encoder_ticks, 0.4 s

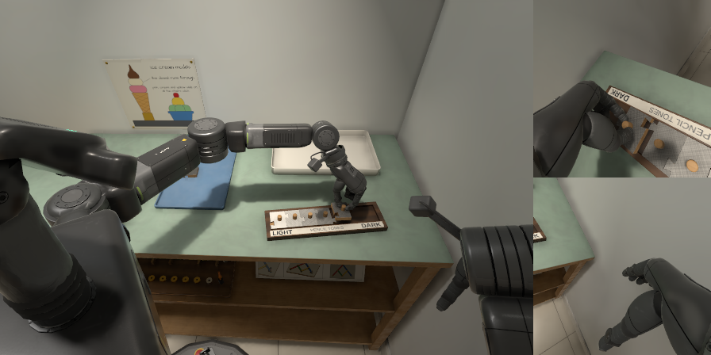R joints 92 48 -58 103 -116 95 -134, 544 -234 236, 0 0 -100, 100 0 0, 96, tips 15 -12 123, 21 106 124, 4 106 125, -13 107 122, -28 104 102. L joints 91 26 -86 58 108 -62 -34, 626 98 61, -9 -1 -100, -47 88 4, 2, tips 15 -34 124, 16 -58 125, 7 -44 66, -10 -41 59, -22 -41 53. Torso joints 233. Base. Camera 165 -251 693, 37 63 -69, 85 -53 -3
3093,2591,1386,3218,733,3129,527,96,15,-12,123,21,106,124,4,106,125,-13,107,122,-28,104,102,3079,2338,1070,2712,3277,1348,1664,2,15,-34,124,16,-58,125,7,-44,66,-10,-41,59,-22,-41,53,233,0,0,2048

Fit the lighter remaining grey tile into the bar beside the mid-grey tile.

3094,2591,1386,3217,733,3130,527,96,15,-12,123,21,106,124,4,106,125,-13,107,122,-28,104,102,3096,2381,1032,2838,3188,1427,1742,0,16,-40,123,17,-51,123,6,-44,66,-11,-42,59,-21,-41,53,233,0,0,2048
